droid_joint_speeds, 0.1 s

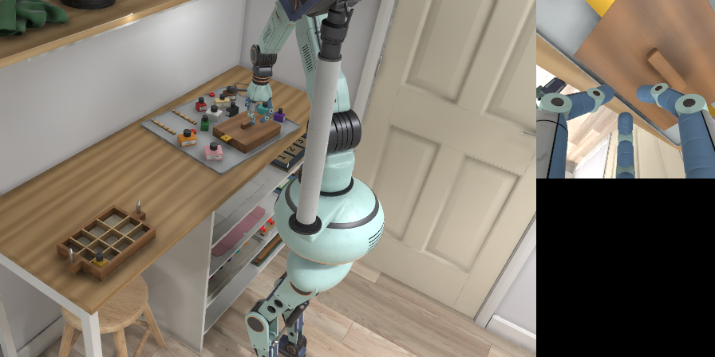R joints 31 32 111 4 35 46, 390 -238 110, -3 2 -100, 16 -99 -3, 30, tips 0 -23 146, 19 11 146, -20 11 146. Torso joints 321. Base. Camera -457 1204 1115, 37 -71 -60, -83 -54 13

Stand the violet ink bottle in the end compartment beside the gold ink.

[0.48, 0.31, -0.63, 0.04, 0.28, -0.02, 0.79, 0.000, 0.000, 0.000, 0.000, 0.000, 0.000, 0.000, 0.000, 0.000, 0.000, 0.000, 0.000, 0.00]
